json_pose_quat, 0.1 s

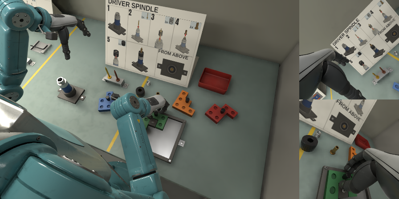R 370 -178 896, 0 -1 -100, 87 -49 0, 31, tips 15 24 124, 24 70 126, 6 70 125. L 418 126 1114, 0 0 -100, -100 0 0, 96, tips 15 12 123, 21 -106 124, 4 -106 125. Base. Camera 83 -338 1565, 43 27 -86, 41 -91 -8
{"right": {"position": [0.370, -0.178, 0.896], "rotation": [0.003, 0.864, 0.504, -0.002], "gripper": 0.031, "thumb": [0.015, 0.024, 0.124], "index": [0.024, 0.070, 0.126], "middle": [0.006, 0.070, 0.125]}, "left": {"position": [0.418, 0.126, 1.114], "rotation": [0.000, -0.707, 0.707, 0.000], "gripper": 0.096, "thumb": [0.015, 0.012, 0.123], "index": [0.021, -0.106, 0.124], "middle": [0.004, -0.106, 0.125]}, "base": [0.000, 0.000, 0.000]}

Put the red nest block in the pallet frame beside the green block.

{"right": {"position": [0.370, -0.178, 0.899], "index": [0.023, 0.070, 0.126], "middle": [0.007, 0.070, 0.125]}}
